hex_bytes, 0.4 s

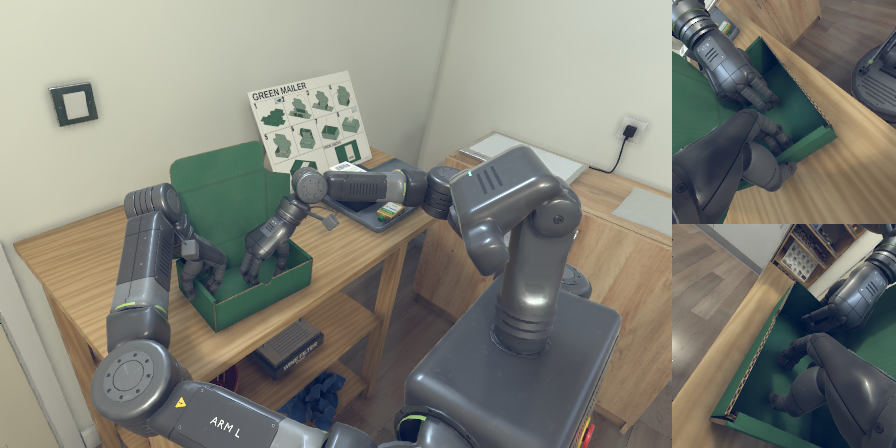R -90 652 733, -4 100 1, -77 -2 -64, 42, tips 15 19 125, 24 75 125, 6 75 125, -10 41 67, -21 39 60. L -208 630 646, -17 97 -14, -74 -22 -63, 7, tips 16 -29 123, 25 -52 124, 4 -52 124, -10 -43 57, -22 -42 51. Base. Camera 1531, 5 56 82, 100 -9 0

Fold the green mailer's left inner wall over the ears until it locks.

80080080080080080091D8027FD7F38008008008008008008008008008008008007FD82F78BA617E38ADFFF800800800800800800800800800800800800800800800800800800
